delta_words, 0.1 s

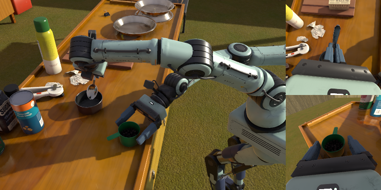R -38 589 517, -68 32 -65, -69 0 72, 89. L -165 509 716, -3 77 63, 96 19 -19, 10. Camera 1531, 0 65 76, 100 0 0

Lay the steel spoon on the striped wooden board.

R right 1 up 1 away 1 tipaway 0 open 1 L right 9 up 23 away 27 tipnear 3 cw 6 tipleft 3 close 2
